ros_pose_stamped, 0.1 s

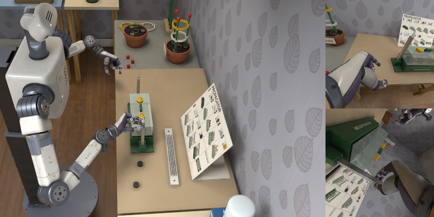R 479 -15 975, 98 16 -10, -16 99 -1, 11, tips 15 30 125, 23 56 126, 6 56 125, -10 43 56, -22 42 51. L 299 421 921, 24 -67 -71, -94 -34 0, 33, tips 15 -14 124, 15 -80 125, 6 -44 75, -10 -40 66, -21 -39 60. Camera 522 -1214 2295, 3 71 -71, 100 2 7
right_pose: {position: {x: 0.4794, y: -0.0154, z: 0.9754}, orientation: {x: -0.065, y: 0.737, z: 0.049, w: 0.671}}
right_gripper: {position: 0.0106}
right_thumb: {thumb_x: 0.0148, thumb_y: 0.0305, thumb_z: 0.1246}
right_index: {index_x: 0.0233, index_y: 0.0559, index_z: 0.1263}
right_middle: {middle_x: 0.0064, middle_y: 0.0563, middle_z: 0.1254}
right_ring: {ring_x: -0.0103, ring_y: 0.0431, ring_z: 0.0555}
right_little: {little_x: -0.0224, little_y: 0.0422, little_z: 0.0510}
left_pose: {position: {x: 0.2991, y: 0.4207, z: 0.9210}, orientation: {x: 0.756, y: -0.531, z: 0.314, w: 0.219}}
left_gripper: {position: 0.0325}
left_thumb: {thumb_x: 0.0152, thumb_y: -0.0143, thumb_z: 0.1242}
left_index: {index_x: 0.0151, index_y: -0.0797, index_z: 0.1255}
left_middle: {middle_x: 0.0061, middle_y: -0.0439, middle_z: 0.0746}
left_ring: {ring_x: -0.0097, ring_y: -0.0403, ring_z: 0.0662}
left_little: {little_x: -0.0210, little_y: -0.0394, little_z: 0.0596}

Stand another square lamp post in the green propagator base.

right_pose: {position: {x: 0.4789, y: -0.0153, z: 0.9737}, orientation: {x: -0.065, y: 0.738, z: 0.049, w: 0.670}}
right_gripper: {position: 0.0000}
right_thumb: {thumb_x: 0.0157, thumb_y: 0.0344, thumb_z: 0.1235}
right_index: {index_x: 0.0228, index_y: 0.0539, index_z: 0.1253}
right_middle: {middle_x: 0.0064, middle_y: 0.0553, middle_z: 0.1249}
right_ring: {ring_x: -0.0106, ring_y: 0.0425, ring_z: 0.0560}
right_little: {little_x: -0.0217, little_y: 0.0418, little_z: 0.0511}
left_pose: {position: {x: 0.2992, y: 0.4207, z: 0.9209}, orientation: {x: 0.756, y: -0.531, z: 0.314, w: 0.220}}
left_gripper: {position: 0.0324}
left_thumb: {thumb_x: 0.0153, thumb_y: -0.0140, thumb_z: 0.1242}
left_index: {index_x: 0.0154, index_y: -0.0792, index_z: 0.1255}
left_middle: {middle_x: 0.0061, middle_y: -0.0439, middle_z: 0.0747}
left_ring: {ring_x: -0.0097, ring_y: -0.0404, ring_z: 0.0665}
left_little: {little_x: -0.0216, little_y: -0.0391, little_z: 0.0589}
